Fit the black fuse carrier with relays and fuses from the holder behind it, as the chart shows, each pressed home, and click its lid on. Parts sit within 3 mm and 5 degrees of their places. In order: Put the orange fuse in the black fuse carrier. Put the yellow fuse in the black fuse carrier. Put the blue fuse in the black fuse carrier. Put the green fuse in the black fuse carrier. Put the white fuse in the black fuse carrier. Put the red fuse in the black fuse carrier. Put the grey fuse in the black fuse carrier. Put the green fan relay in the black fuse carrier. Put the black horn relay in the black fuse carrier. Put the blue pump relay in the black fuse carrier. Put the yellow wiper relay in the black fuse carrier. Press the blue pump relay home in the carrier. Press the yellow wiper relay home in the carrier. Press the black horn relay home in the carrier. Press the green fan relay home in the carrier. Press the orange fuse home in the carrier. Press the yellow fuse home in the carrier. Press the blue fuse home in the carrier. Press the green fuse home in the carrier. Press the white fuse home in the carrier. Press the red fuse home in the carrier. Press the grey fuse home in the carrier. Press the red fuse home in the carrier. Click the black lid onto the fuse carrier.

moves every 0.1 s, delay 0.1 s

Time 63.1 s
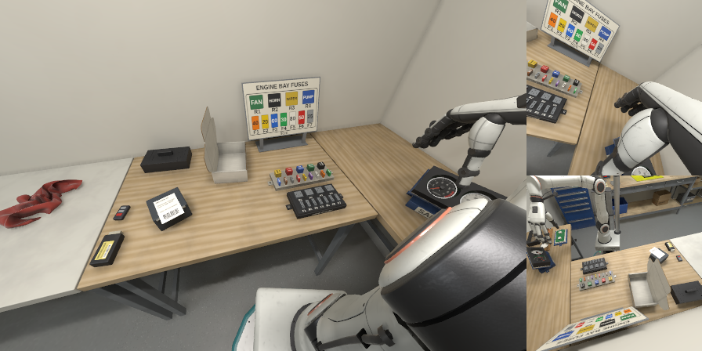C545 R616575341500600500503500600136t521485675i530648677m506649678r482650673l460647646e535534255

hold
R500497500
R500490500e500491500
R500481500e500482500
R499477500e499478500
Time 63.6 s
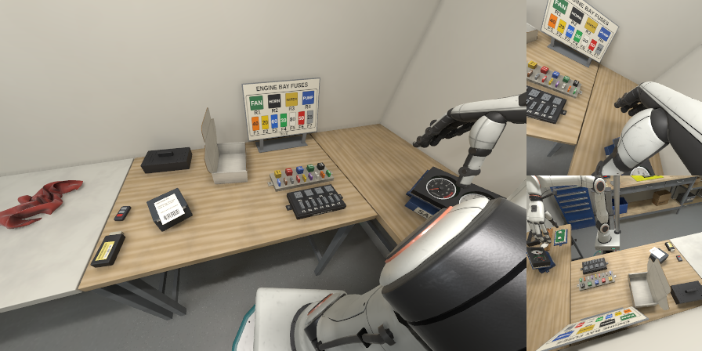C545 R616574341500600500503500600136t521485675i530648677m506649678r482650673l460647646e535534255

R499481499e499479500
R500487499e499485500
R500495500
hold
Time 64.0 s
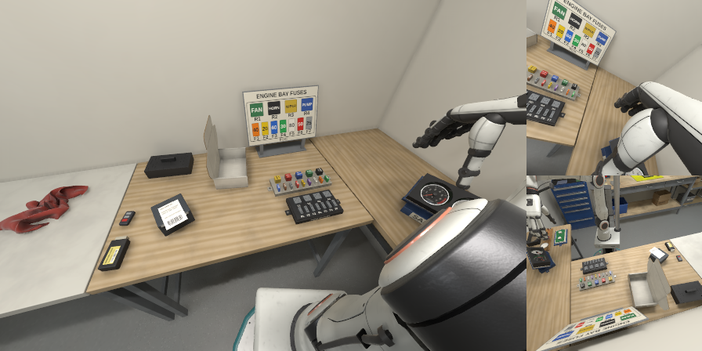C545 R616575341500600500503500600136t521485675i530648677m506649678r482650673l460647646e534534255

hold
hold
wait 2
Ri498500500m500482499r500493501l500499500
Ri495500500m500444485r500461498l502479508
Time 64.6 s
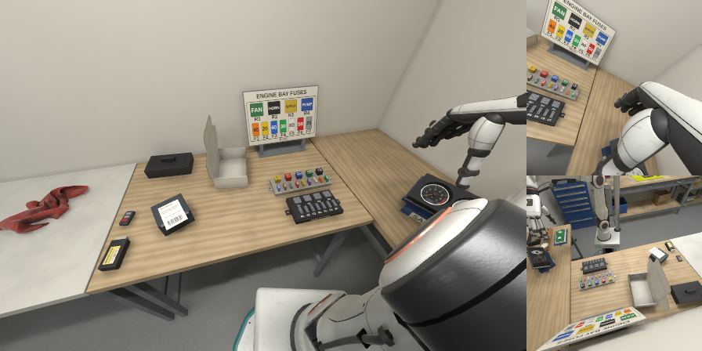C545 R616575341500600500503500600136t521485675i530648677m506645678r482648673l460647646e535534255

Ri493500499m502420452r502416467l507436502
Ri494500499m503436432r503418431l510412468
Rm503470445r503452427l507433435
Rr501489459l503474440
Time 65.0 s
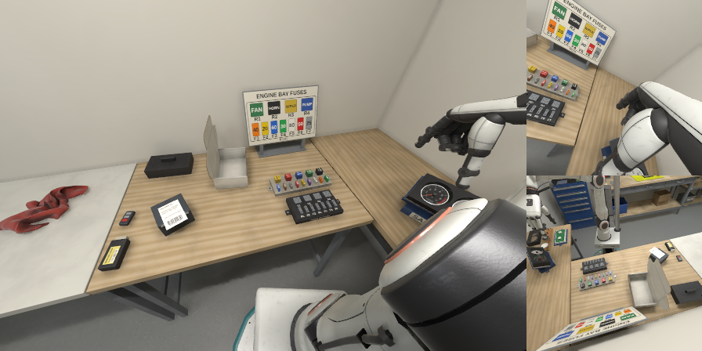C545 R616575341500600500503500600100t521484675i522648676m508563613r485556610l469556618e534534255

Rr501500490l500500468
Rr501500497l501501494
Rm500500499l501500497
hold
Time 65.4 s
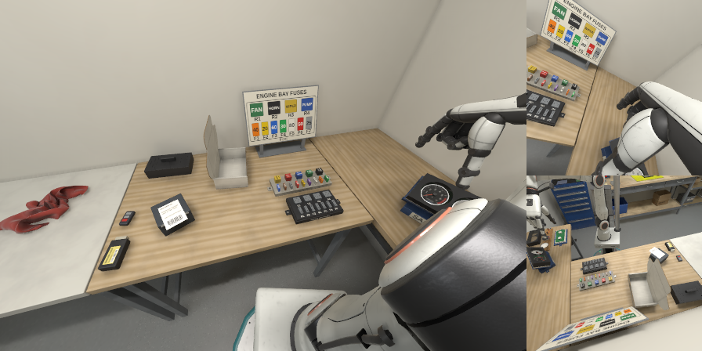C545 R616575341500600500503500600100t521484675i522648676m509562606r486556597l470555587e534534255

Rr500500497
hold
R497502503t500505501i499488502r500501498
R492508509t500510501i499482502
R486514515500499500500t500512501i500483501
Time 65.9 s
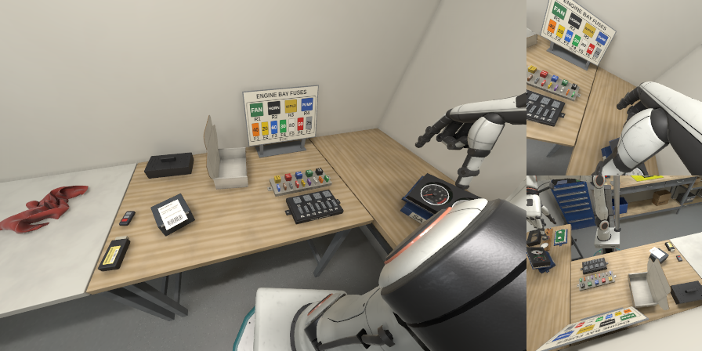C545 R615576342500600500503500600093t521487676i521641677m509562605r486557594l470555585e534534254

R483517519500498500500t500513500i500487500
R483518520500498500500t500512500i500487500
R483518520500498500500t500513500i500486500
R483518520501497500500t500513500i500487500
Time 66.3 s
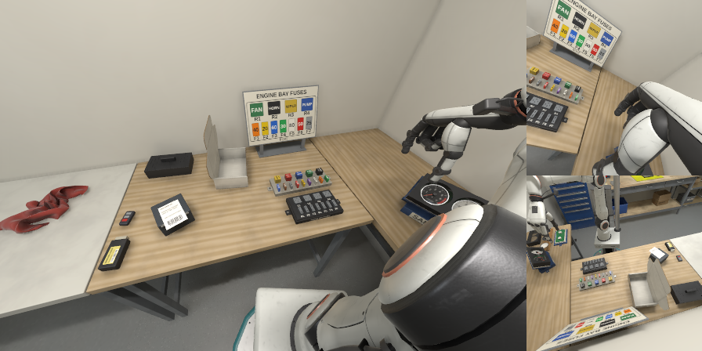C545 R609583350500600499500501600067t522503676i521622678m509562605r486557594l470555585e534534253

R482518521501497500500t500512500i500488500
R483517520501497500500t500511500i500488500
R483517519501497500500t500511500i500488500
R483518520501497500500t500511500i500489500
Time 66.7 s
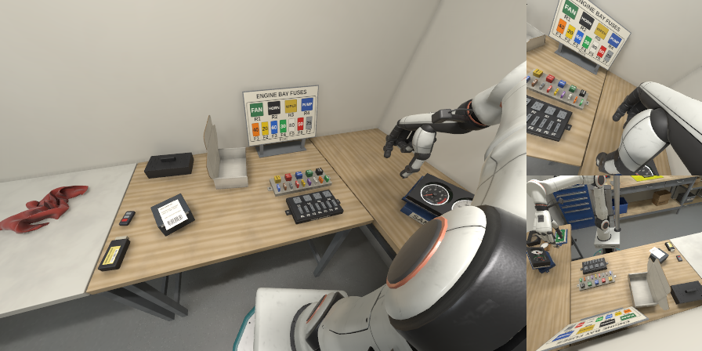C545 R601591359500600499495501600045t522518677i521606678m509562605r486557594l470555585e535534253

R483518520501497500500t500510500i500496500
R483517520501498500500t500510500i500496500
R483517519501498500500t500505500i499500500
R482518520501497500500t500507499i501489498m500500499r500500498l500500498
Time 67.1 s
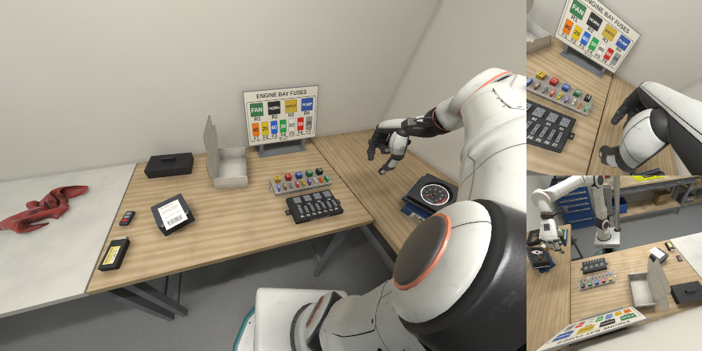C545 R593599368500600499492501600029t522531677i522599678m509562605r486557594l470555585e537534255

R483518520501497500500t500501500i500499500m500500501r499500500l500500499
R484517519501497500500t500504500i500499500m500500501
R484518519501497500500t501509499i501493499m500500499r500501500
R483519519501497500500t502525494i503476493m500500495r500501496l501501497
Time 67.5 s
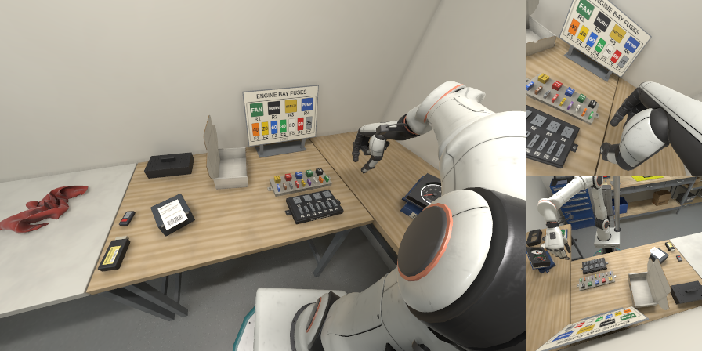C545 R586607377500600499487501599023t522535676i522596678m509562606r485557593l469555584e540534259

R484519519501498500500t500499500i500501500m499500500r500500501l501500501
R484520519501498500500t499493502i498511502m500500502
R485520517501497501500
R485522516501497501500
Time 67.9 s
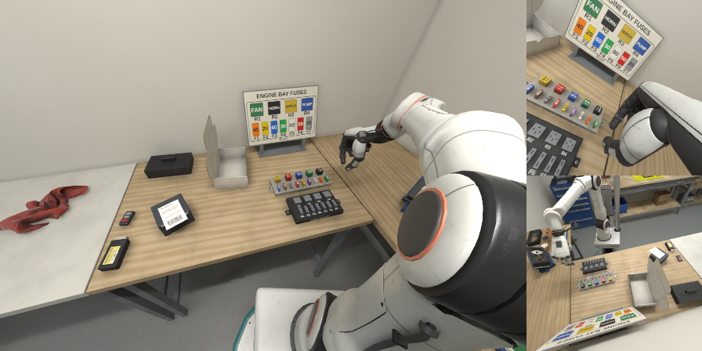C545 R578616386500600499483501599018t522539676i522594677m509562605r486557594l470555585e542534264

R486523516501497500500
R487523515
R489524514501498500500
R490527512501498500500
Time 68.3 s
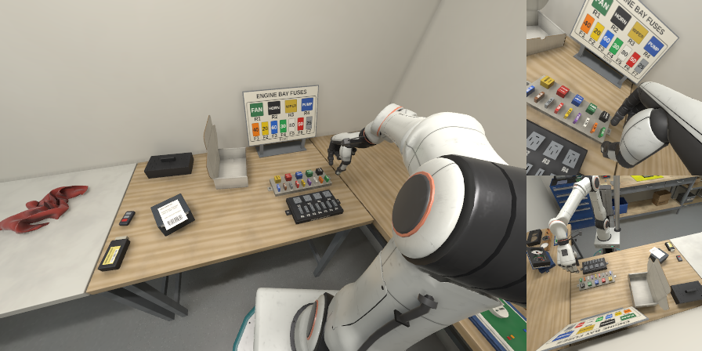C545 R572626393500600499479501598021t521537677i522597678m509562605r486557594l470555585e545535271

R492529509
R494527506501499500500
R497524502
R500517500
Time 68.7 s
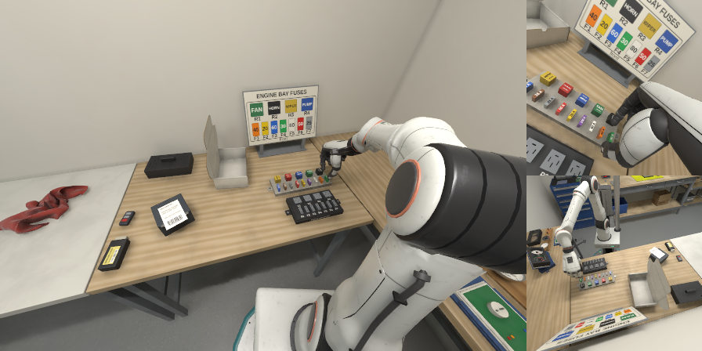C545 R569639397500600499477501597021t521537677i522597678m509562605r486557594l470555585e546537276

R500507499
hold
R500499499
hold
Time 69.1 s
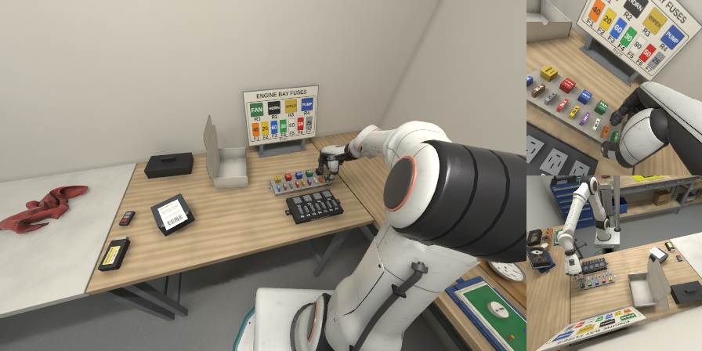C545 R569642397500600500477500597021t521537677i522597678m509562605r486557594l470555585e547537277

hold
hold
R500498499
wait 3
R499505503
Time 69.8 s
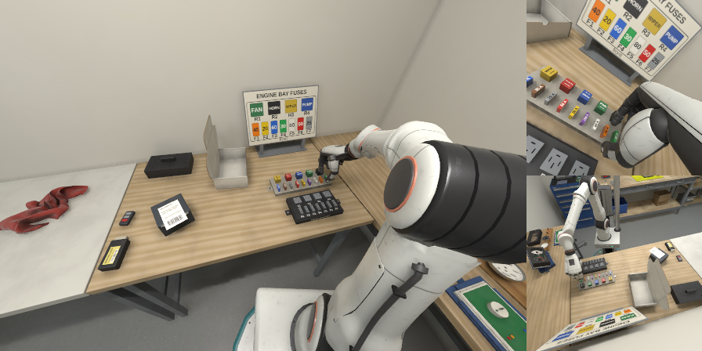C545 R569642397500600500477500597021t521537677i522597678m509562605r486557594l470555585e547537277

R498512506500501500500
R498516505
R498514503
R499511500
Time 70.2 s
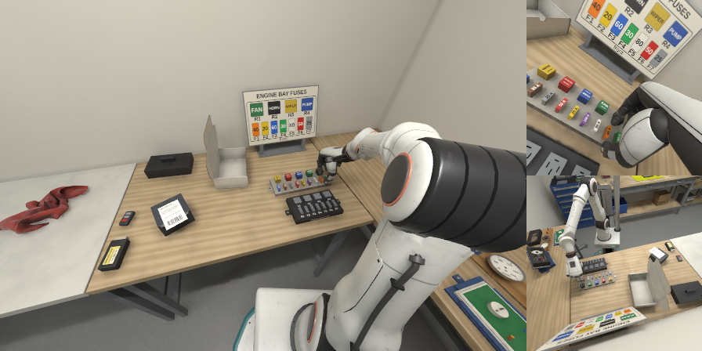C545 R568647399500600499478501598021t521537677i522597678m509562605r486557594l470555585e548538280

R500509499501500500500
hold
hold
R500499499
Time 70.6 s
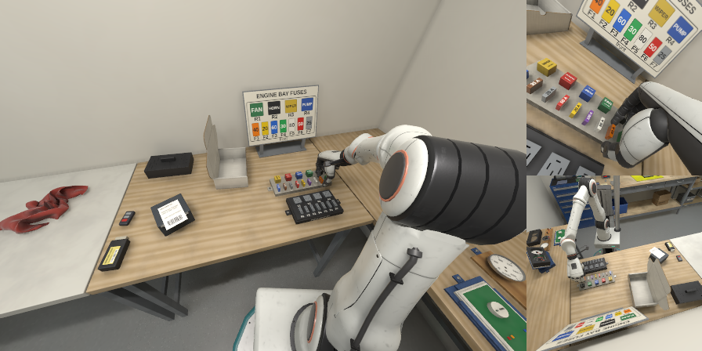C545 R568650399500600500478500598022t521537677i521597678m509562605r486557594l470555585e548538281

hold
Rt500505500i500499500
Rt500507500i500496500
Rt500507500
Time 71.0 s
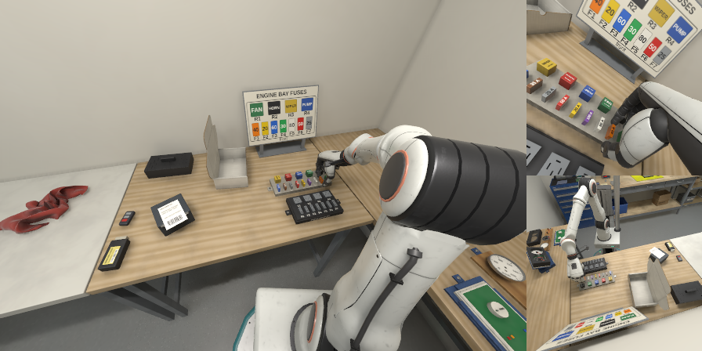C545 R568650399500600500478500598019t521539677i522596678m509562605r486557594l470555585e548538281

Rt500505500i500501500
Rt500505500
Rt500504500
Rt500505500
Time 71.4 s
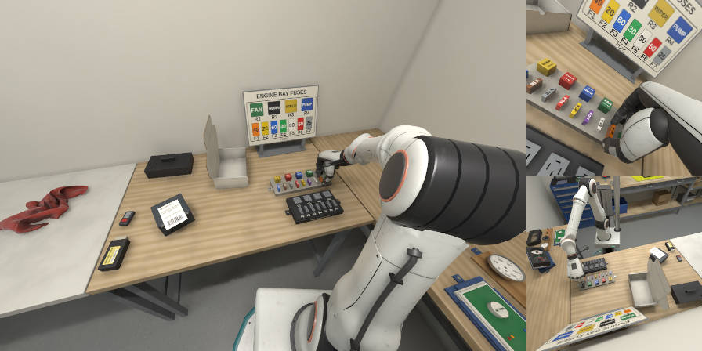C545 R568650399500600500478500598012t522546677i522597678m509562605r486557594l470555585e548538281

Rt500505500
Rt500505500
Rt500505498i500494499m500500499r500500499l500500499
Rt501514495i502483496m500500496r500500496l500501497
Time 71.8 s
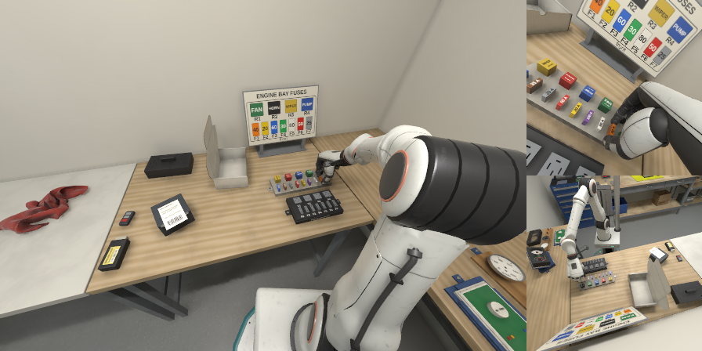C545 R568650399500600500478500598009t522550677i522598678m509562605r486557594l470555585e548538281

Rt502523490i503473492m500499495l501500496
Rt503526490i504472492m500500495r500500496l501501496
Ri504473492m500500495r500500496l501501496
Rm500500496r500500496
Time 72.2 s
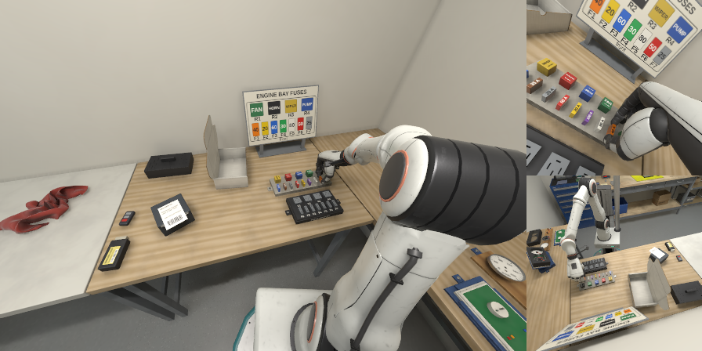C545 R568650399500600500478500598006t522551676i521595678m509562600r486557590l470556581e548538281

Rm500500496r500501496l501501497
Rm500500496r500501496l500501497
hold
R500498499t502526490m500500496r500501496l500501497
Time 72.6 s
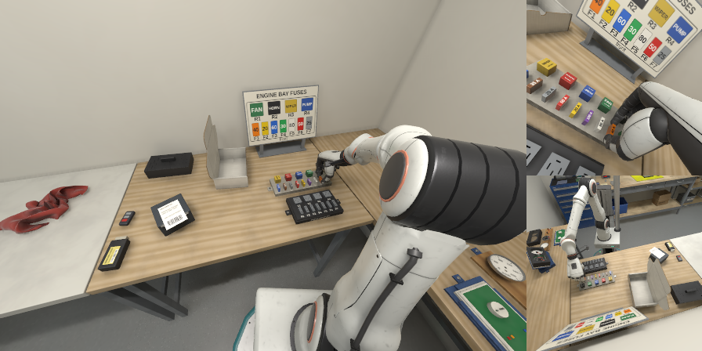C545 R568650399500600500478500598006t522551676i522595678m509562595r486558585l470558576e548538281

R500493499m500501496r500501496l500501497
R500486499
R500477499m500502498r499502498l500501498
R498472496
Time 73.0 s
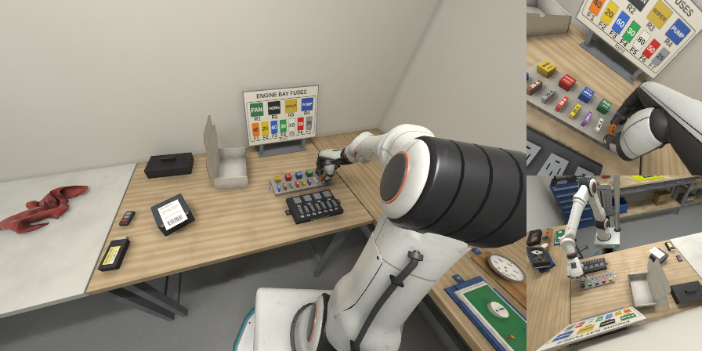C545 R568646399500600500478500598007t522551676i522595678m509563590r486559581l469559573e547537279

R489473484
R480479470m500500499r500502499
R473488460
R471496457
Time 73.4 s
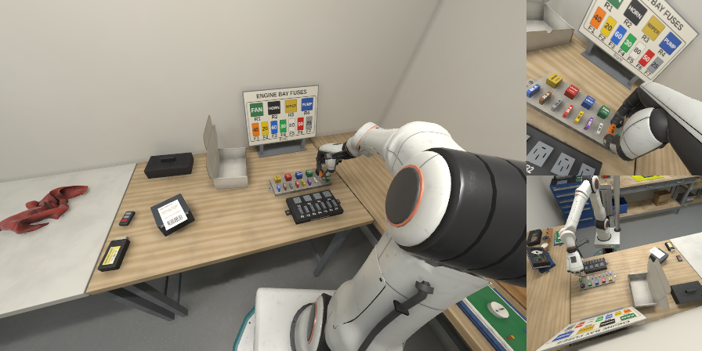C545 R562636390501600501478499598007t522551676i522595678m509564589r486561580l469559572e541534264

R470500457
R471500457
R471501457499499501500
R471501457
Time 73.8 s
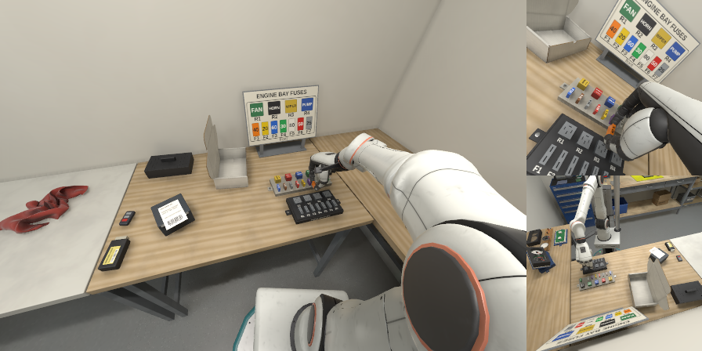C545 R550636372501600502478499598007t522551676i522595678m509564589r486561579l469559572e535535244

R472502458
R475504463498499500500
R482509473
R491512486
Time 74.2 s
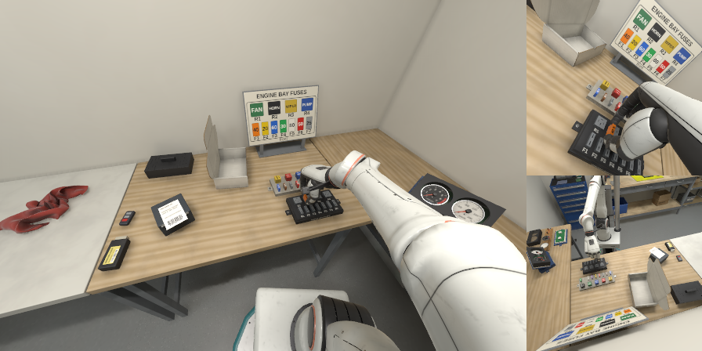C545 R538637355501600502477499597007t522551676i522595678m509564589r486561579l469559572e533540226

R496509495
hold
hold
hold
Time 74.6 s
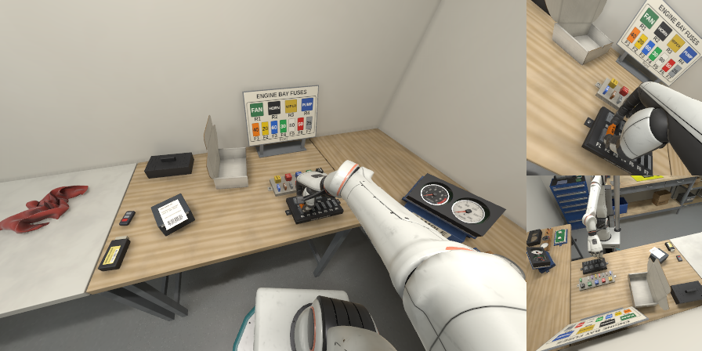C545 R537640353501600500477500597007t522551676i522595678m509564589r486561579l469559572e533540226

hold
hold
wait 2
R500502499502500501500
R500504498504500501500
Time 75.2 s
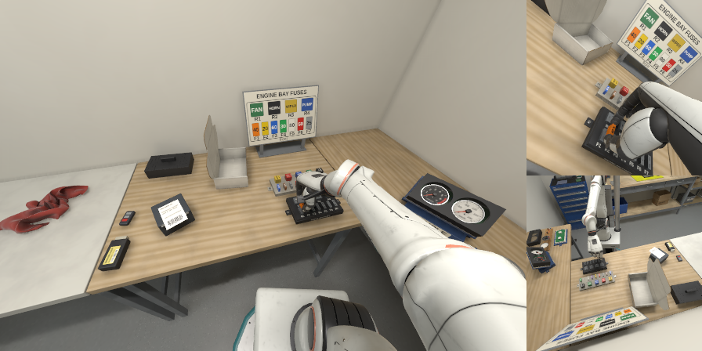C545 R537640353500600501477499597007t522551676i522595678m509564589r486561579l469559572e533540225

R501504498503500501500
R500504499
R500505501
R500506500
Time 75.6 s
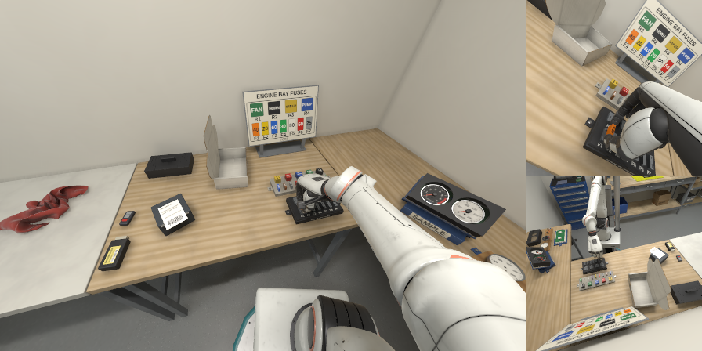C545 R537642353499600504477496597007t522551676i522595678m509564589r486561579l469559572e532540225

R501507500
R501508500
R500507500t502525491i504473491
hold
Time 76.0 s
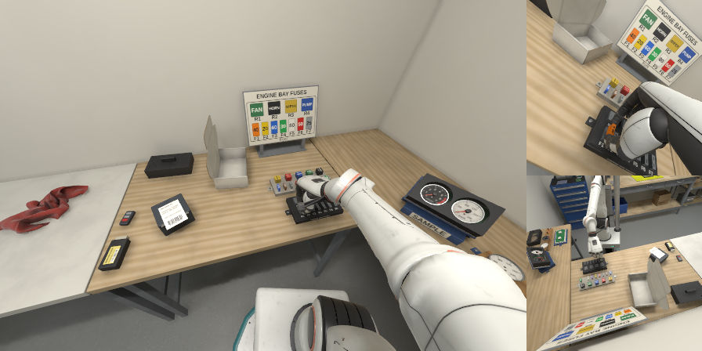C545 R537643353499600504477496597007t522551676i522595678m509564589r486561579l469559572e532540226

hold
hold
R500503500t501513496i502486497
R500501500t500501500i500500501
R500500500t500499500i500501500
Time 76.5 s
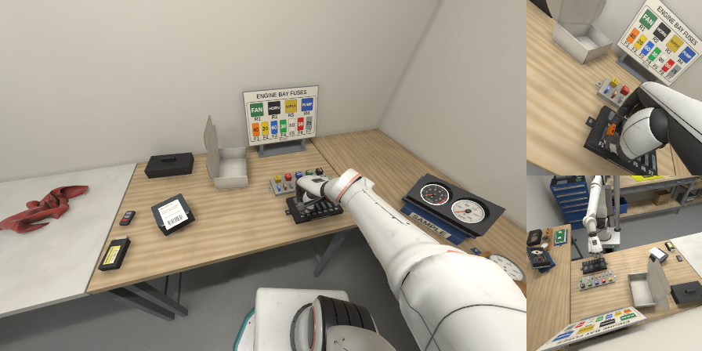C545 R537643353499600504477496597008t521550676i522595678m509564589r486561579l469559572e532540226

Rt500499500i500501500
R500499500t500498499i500502499
R500496500t500498500i500502500
R501491500t500497500i500504500
R501486503t500497500i500502500m500500501r500500501l500500501
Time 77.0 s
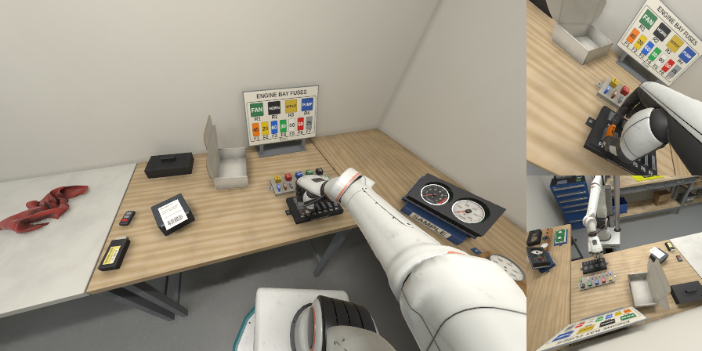C545 R537642353499600504477496597013t521547676i521598678m509564589r486561579l469559572e532540225

R504482514t500491500m500499507r500500504l500499502
R507482526t500491500i500498500m500497510r500497508l501497507
R511489540499500500500i500497500m500497511r500498505l501498505
R513496549498500500500i500497500m499500508r500497508l501498507
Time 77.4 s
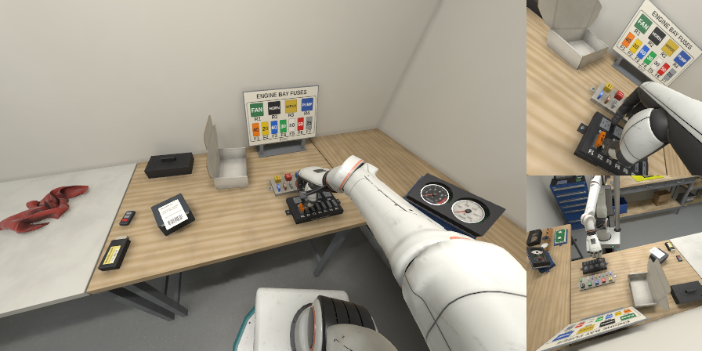C545 R539635361499600503477496597021t521538676i521599678m509562597r486559585l469557577e534537235

R514499553m499501506r500498507l501499506
R514501552500500499500m500500503
R513508548500501499500m500500503
R511517538r500500501l500500501
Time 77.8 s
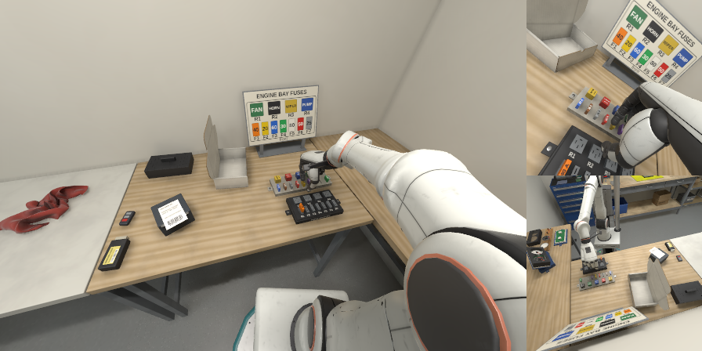C545 R544635383500600500476500597021t521537676i522598678m509561604r486557593l470556583e539534260

R507521522
R503519507
R500511500
hold
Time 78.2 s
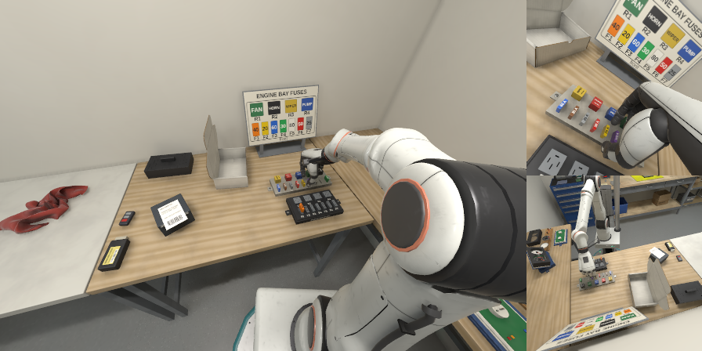C545 R547644391500600499477501597021t521537676i522598678m509561605r486557593l469556584e541535269

hold
hold
R500499499500500500500
hold
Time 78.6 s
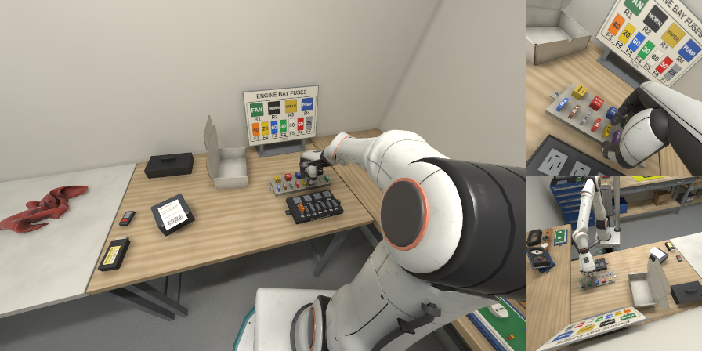C545 R546644391500600500477500597021t521537676i522598678m509561605r486557593l469556584e541535268

R500503501
R498510505
R498514506
R499513504
R500508500
